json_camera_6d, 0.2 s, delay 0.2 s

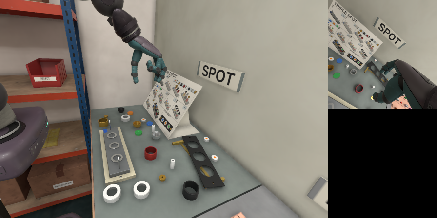R -56 -103 514, -7 90 43, 89 -14 43, 62, tips 15 8 124, 24 82 126, 6 86 125, -10 40 66, -22 39 59. Base. Camera 472, 7 -90 -43
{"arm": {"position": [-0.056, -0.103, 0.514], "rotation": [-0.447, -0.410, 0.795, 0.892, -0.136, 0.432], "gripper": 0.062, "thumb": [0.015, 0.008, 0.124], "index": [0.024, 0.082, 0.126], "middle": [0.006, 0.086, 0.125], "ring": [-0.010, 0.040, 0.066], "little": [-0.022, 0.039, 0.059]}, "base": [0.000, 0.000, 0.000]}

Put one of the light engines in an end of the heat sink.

{"arm": {"position": [-0.067, -0.082, 0.584], "rotation": [-0.530, -0.401, 0.747, 0.845, -0.176, 0.505], "gripper": 0.041, "thumb": [0.015, 0.017, 0.125], "index": [0.024, 0.073, 0.126], "middle": [0.006, 0.073, 0.125], "ring": [-0.010, 0.040, 0.066], "little": [-0.022, 0.039, 0.059]}, "base": [0.000, 0.000, 0.000]}
